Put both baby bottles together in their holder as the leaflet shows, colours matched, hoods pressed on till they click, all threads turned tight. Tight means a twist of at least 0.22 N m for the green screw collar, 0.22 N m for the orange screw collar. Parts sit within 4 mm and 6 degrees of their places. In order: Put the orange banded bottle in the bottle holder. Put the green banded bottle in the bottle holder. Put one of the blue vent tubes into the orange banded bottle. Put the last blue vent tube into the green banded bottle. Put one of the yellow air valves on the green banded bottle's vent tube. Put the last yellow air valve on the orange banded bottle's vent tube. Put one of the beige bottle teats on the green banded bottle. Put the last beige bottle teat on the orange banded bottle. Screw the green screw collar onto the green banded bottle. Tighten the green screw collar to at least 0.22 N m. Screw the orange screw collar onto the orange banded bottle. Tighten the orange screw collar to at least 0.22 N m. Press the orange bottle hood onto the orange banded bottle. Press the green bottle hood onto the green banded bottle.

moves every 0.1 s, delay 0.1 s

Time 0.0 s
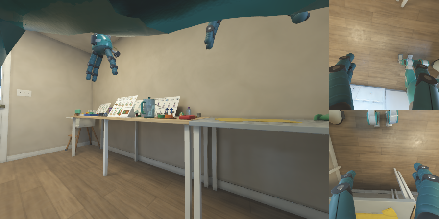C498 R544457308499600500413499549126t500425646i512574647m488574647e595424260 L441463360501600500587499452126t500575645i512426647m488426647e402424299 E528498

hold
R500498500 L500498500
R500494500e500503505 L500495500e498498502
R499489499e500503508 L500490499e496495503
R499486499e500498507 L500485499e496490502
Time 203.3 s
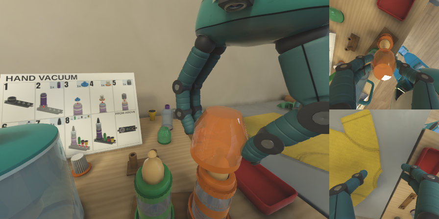C520 R601539324500600500420500440076t500453646i512546646m488546647e628458259 L517519277498600502565503424045t500532645i512469647m488469647e446444283 E495521

hold
hold
L505503505
L511507510501500500500
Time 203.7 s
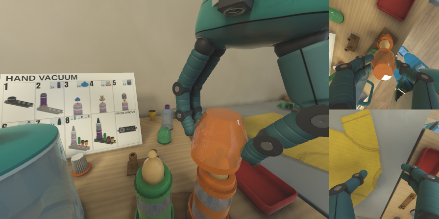C520 R601539324500600500420500440076t500453646i512546646m488546647e628458259 L517519277498600502565503424045t500532645i512469647m488469647e446444283 E495521

L514509511
L513509510
L507513507
L502518503
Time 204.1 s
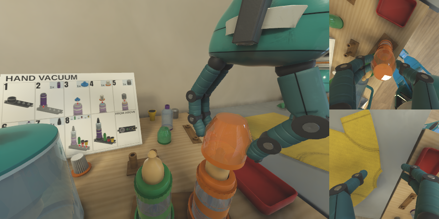C520 R601539324500600500420500440076t500453646i512546646m488546647e628458259 L522522282498600503565503424045t500532645i512469647m488469647e451447283 E495521

L500520500
L500518500
L500512500
L500504500
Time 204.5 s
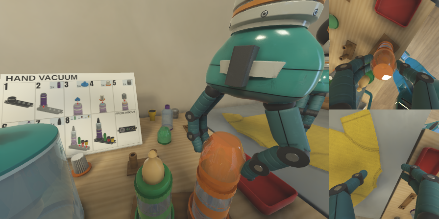C520 R601539324500600500420500440076t500453646i512546646m488546647e628458259 L523531282498600503565503424047t500533645i512468647m488468647e452452284 E495521

hold
hold
hold
L500503500
L500508500
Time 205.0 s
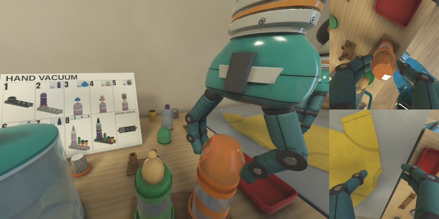C520 R601539324500600500420500440076t500453646i512546646m488546647e628458259 L523531282498600503565503424048t500533645i512468647m488467647e452453284 E495521

L500511500
L499512500
L499513500i500516496m500517496
hold
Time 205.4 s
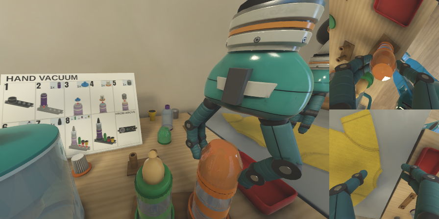C520 R601539324500600500420500440076t500453646i512546646m488546647e628458259 L523534283498600503565503424048t500532645i512467647m488466647e453454285 E495521

hold
L499511501
hold
hold
R485500505 L499506501t500490498i500509499m500509499
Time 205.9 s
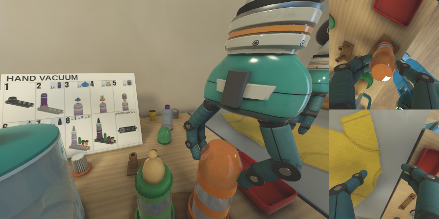C520 R601539324500600500420500440076t500453646i512546646m488546647e628458259 L523535283499600503565503424048t500532645i512466646m488466646e452455285 E495521

R468501509500501500500 L499502500t500499500i500500501m500500501
R455501512 L500502501t500501500i500499500m500499500
R448501513500501500500 L500500501t500503500i500498500m500498500
R444503512500502501500e473505531 L499489500t500503500i500497500m500497500
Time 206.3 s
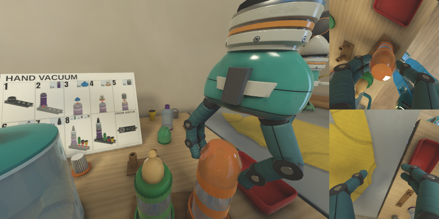C520 R589540328500600500420500440076t500453646i512546646m488546647e624460265 L523534282498600503565503424051t500533645i512465647m488464647e452454285 E495521

R443503513 L499475500t500509500i500492500m500492500
R443503513500501500500 L496462501500497500500t500510501i500492500m500492500
R443503513500501500500 L490456503499493500500m500495500
R443503513500502501500e460506528 L472465509499489500500
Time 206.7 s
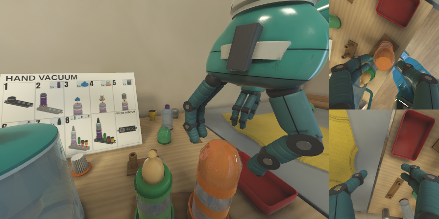C520 R564541334499600499419499442076t500453646i512546646m488546647e611463279 L522524283498600503566504425065t500541645i512459647m488458647e450449284 E495521

R443503513 L453482515499486499500
R442504513500501500500 L444496518499485499500
R442504513500501500500 L442503519499485500500
R443504513500502501500 L442505519500486500500e448501487
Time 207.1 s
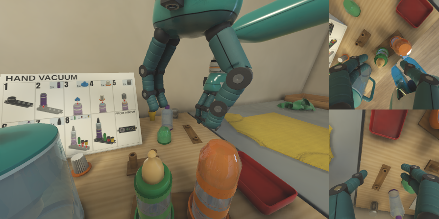C520 R539542340499600499417498444076t500453646i512546646m488546647e592466291 L504515289499600501579502439071t500545646i512456647m488456647e432444282 E495521

R444505513 L442506519500486500500e450501484
R446507512500501501500 L442506519500485500500e453503481
R451512511500501500500 L442507518499485499500e456506480
R463513510501501500500 L443504519499486499500
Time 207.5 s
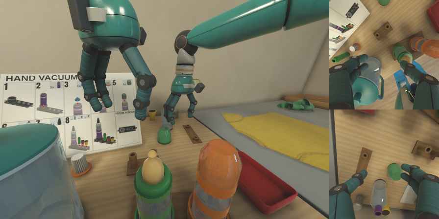C520 R514545345498600498416497446076t500453646i512546646m488546647e568471297 L479517297499600501591502459071t500545646i512456647m488456647e409445275 E495521

R476518505 L443506518499486500500
R489510503 L445507518500486500500
L451511516500487500500
L464517512500489500500
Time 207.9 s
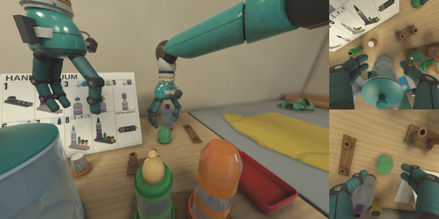C520 R502550348498600498415497447076t500453646i512546646m488546647e554476297 L456519305500600500597500477071t500545646i512456647m488456647e393448265 E495521

R500501500 L479520507500492500500
L491513503
L498504501501499501500
hold
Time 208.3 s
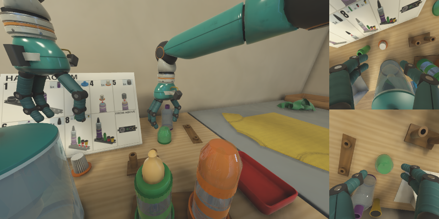C520 R502550348498600499415498447076t500453646i512546646m488546647e554476297 L443527309500600499600500491071t500545646i512456647m488456647e387452262 E495521

L501500500500500500500
hold
R500503500 L500501500t500496500i500504500m500504500
R500512501 Lt500493500i500506500m500506500
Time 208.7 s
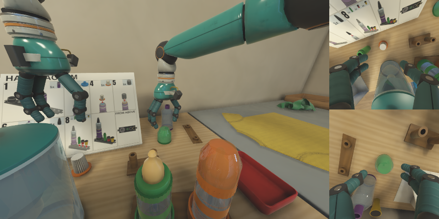C520 R502550348498600499415498447076t500453646i512546646m488546647e554476297 L443527310500600500600500492071t500545646i512456647m488456647e388452262 E495521

R500521502 Lt500495500i500504500m500504500
R500526502 Li500503500m500503500
R500525502e491512497 Lt500495500i500505500m500505500
R500521501e493509497
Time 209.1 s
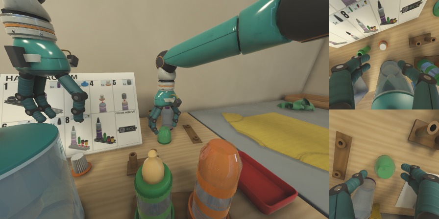C520 R502558349498600498415497447076t500453646i512546646m488546647e552481296 L443527309500600500600500492062t500539646i512461647m488461647e387452262 E495521

R500514500e495508497 Li500505500m500505500
R500508500 Lt500494499i500505499m500505499
Lt500487497i500510498m500510498
R500501500 Lt500500499i500501500m500501500
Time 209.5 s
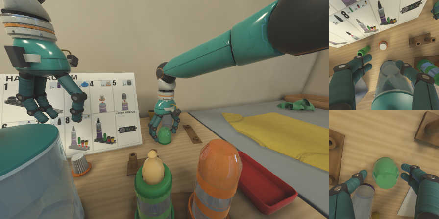C520 R502565349498600499415498447076t500453646i512546646m488546647e549485295 L443527310500600500600500492051t500534646i512466647m488466647e388452262 E495521

Lt500504501
hold
Rt500504500i500496500m500496500 Lt500503501
Rt500505500i500495500m500495500
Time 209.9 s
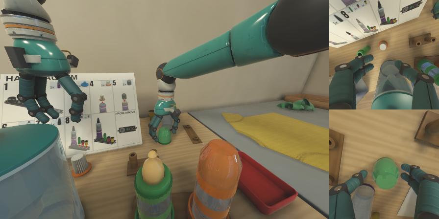C520 R502565349498600499415498447076t500453646i512546646m488546647e549485295 L443527309500600500600500492047t500533645i512468646m488468647e388452262 E495521

Ri500495500
Rt500505500i500495500m500495500
Rt500504500i500495500m500495500
Rt500505500i500495500m500495500
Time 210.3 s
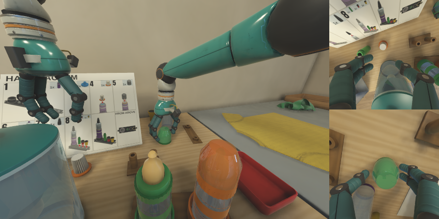C520 R502565349498600499415498447067t500457646i512541646m488542647e549485295 L443527309500600500600500492049t500534646i512468647m488468647e388452262 E495521

Rt500505500i500495500m500495500
Rt500505500i500495500m500495500
Rt500505500i500495500m500495500
Rt500501500i500495500m500495500
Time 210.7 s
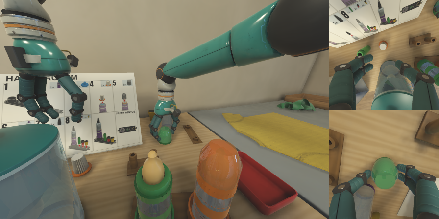C520 R502565349498600499415498447055t500464646i512535646m488535647e549485295 L443527309500600500600500492049t500534646i512468647m488468647e388452262 E495521

Rt500504499i500498499m500497499
Rt500511498i500493499m500493499
Rt500519495i500488497m500488497
Rt500520495i500486497m500486497
Rt500519495i500485497m500484497
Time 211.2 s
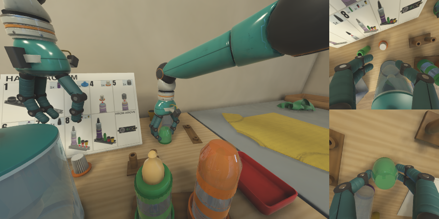C520 R502565349498600499415498447049t500467645i512533646m488533646e549485295 L443527309500600500600500492049t500534646i512468647m488468647e388452262 E495521

Ri500485497
Ri500485497
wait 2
R500491496
R499482492
R498475482500498500500
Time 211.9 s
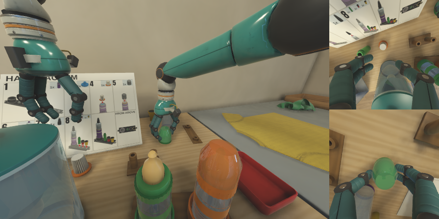C520 R502564348498600499415498447046t500468645i512531646m488531646e550484295 L443527309500600500600500492049t500534646i512468647m488468647e388452262 E495521

R496472470500497500500 L500500500
R495467462500497500500e528471503
R495466456499497500500e524470501
R494466454499497500500
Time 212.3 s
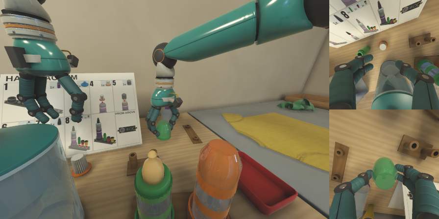C520 R501553339498600500417498444046t500468645i512531646m488531646e561474297 L443527310500600500600500492049t500534646i512468647m488468647e388452262 E495521

R494465454499496500500
R494465453499496500500
R494466453499497500500
R493467454499497500500e503475496
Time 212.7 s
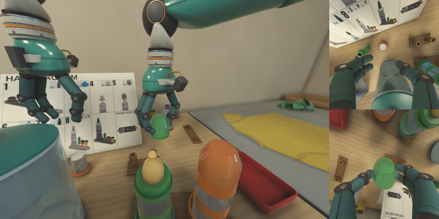C520 R497536317498600500421498439046t500468645i512531646m488531646e569463296 L442527310500600500600500492049t500534646i512468647m488468647e388452262 E495521

R494467454499496499500e499475496
R494470454499496499500e497478496
R494476457498497500500e495483497
R495486465499498500500
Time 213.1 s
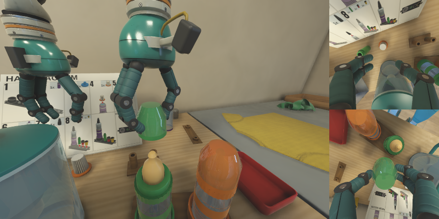C520 R495522296498600499424498435046t500468645i512531646m488531646e569452295 L442527310500600500600500492049t500534646i512468647m488468647e388452262 E495521

R496497474499498500500
R498501486
hold
R500500500
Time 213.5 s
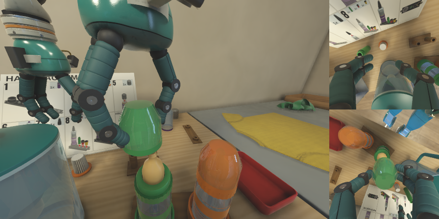C520 R493518285498600498426497433046t500468645i512531646m488531646e567449294 L443527310500600500600500492049t500534646i512468647m488468647e388452262 E495521

hold
R501501499
R507508497
R512515495
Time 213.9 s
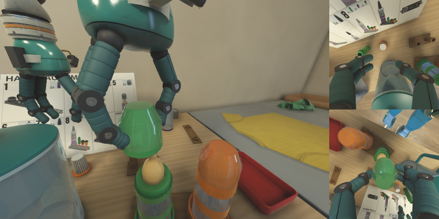C520 R493519284498600498426497433046t500468645i512531646m488531646e568450294 L443527310500600500600500492049t500534646i512468647m488468647e388452262 E495521

R509518496
R504519499
R500521500
R499519500
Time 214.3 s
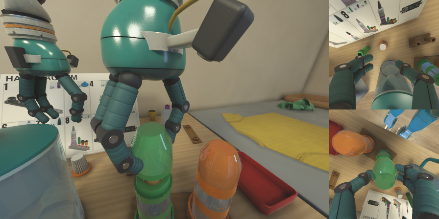C520 R496527283498600498426497433047t500468645i512532646m488532647e570454295 L442527310500600500600500492049t500534646i512468647m488468647e388452262 E495521

R500512500
hold
hold
R500500500
hold
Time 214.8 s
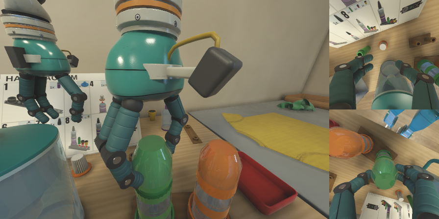C520 R496531283498600498426497433049t500466645i512532646m488532647e570457295 L442527310500600500600500492049t500534646i512468647m488468647e388452262 E495521

hold
R500503500
R500508500
R500511500
R500512500
R500512500
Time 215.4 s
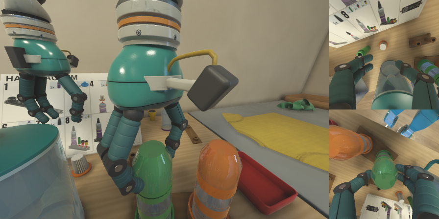C520 R496534283498600498426497433049t500466645i512532646m488533647e569459296 L442527310500600500600500492049t500534646i512468647m488468647e388452262 E495521

R500512500500500499500
hold
hold
hold
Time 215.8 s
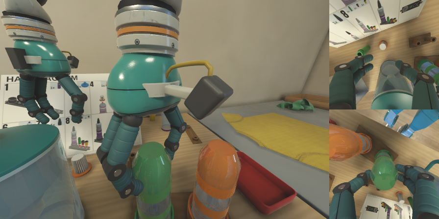C520 R496535283498600498426497433049t500466645i512532646m488532646e569460296 L442527310500600500600500492049t500534646i512468647m488468647e388452262 E495521

hold
R501505500t500516497i500489499m500489498
R501501500t500505500i500496500m500496500
Rt500499500i500501500m500501500
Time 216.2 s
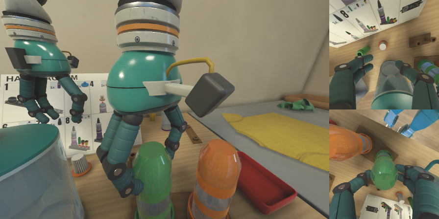C520 R496535283498600498426497433049t500466645i512532646m488532646e569459296 L443527310500600500600500492049t500534646i512468647m488468647e388452262 E495521

R500500500t500498500i500502500m500502500
R501491500t500497500i500503500m500503500
R500480500t500496500i500504500m500504500
R500468500500501500500t500488500i500512500m500512500
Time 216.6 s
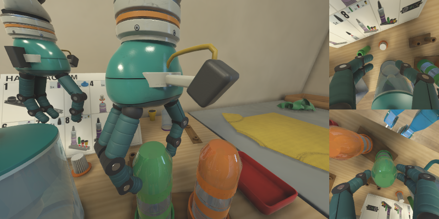C520 R496533283498600498426497433055t500463645i512534646m488535646e569458296 L443527310500600500600500492049t500534646i512468647m488468647e388452262 E495521

R500459500500502500500t500484500i500517500m500517500
R500452500501503499500
R500449500501504499500t500493500i500509500e500468491
R499450499500504499500e500469490
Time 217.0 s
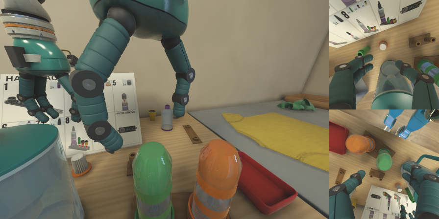C520 R496513283499600499424498436086t500447645i512550646m488551647e570449294 L442527310500600500600500492049t500534646i512468647m488468647e388452262 E495521

R500454499500504499500e499474491
R500463500500503499500m500501500e499479492
R500474500500502499500e498487495
R500485500
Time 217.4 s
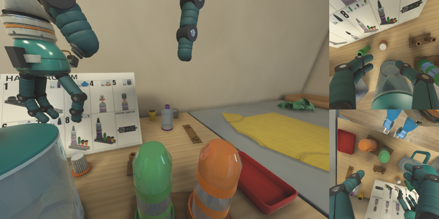C520 R496494283500600500420500440089t500446645i512553646m488552647e571437290 L443527309500600500600500492049t500534646i512468647m488468647e388452262 E495521

hold
hold
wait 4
R499501500
hold
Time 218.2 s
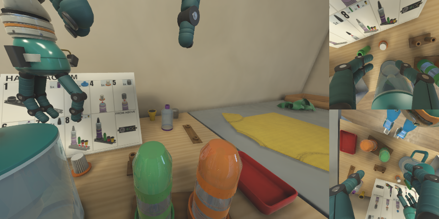C520 R496492283500600500420500440089t500446645i512553646m488553647e570435289 L443527310500600500600500492049t500534646i512468647m488468647e388452262 E495521

hold
hold
hold
hold
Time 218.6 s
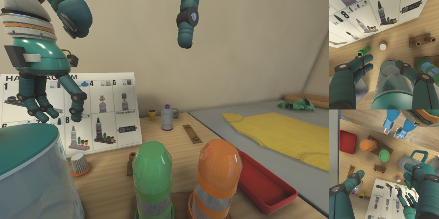C520 R496492283500600500420500440089t500446645i512553646m488553647e570435289 L442527310500600500600500492049t500534646i512468647m488468647e388452262 E495521

hold
hold
hold
hold
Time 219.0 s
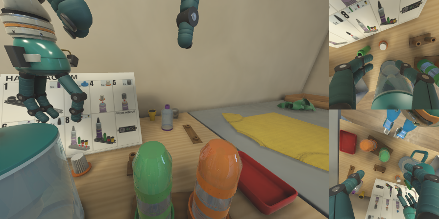C520 R496492283500600500420500440089t500446645i512553646m488553647e570435289 L442527310500600500600500492049t500534646i512468647m488468647e388452262 E495521

done
